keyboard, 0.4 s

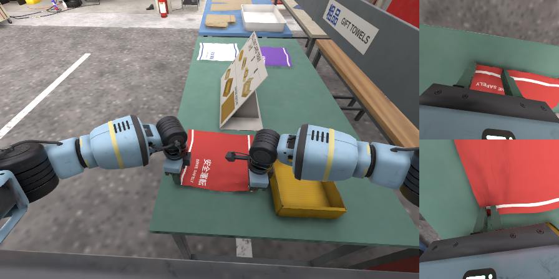R 142 581 309, 0 100 0, 7 0 100, 9. L -104 576 353, -1 100 0, 14 0 99, 56. Base. Camera 1395, 0 75 67, 100 0 0

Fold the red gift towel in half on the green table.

R> x4 L> f6
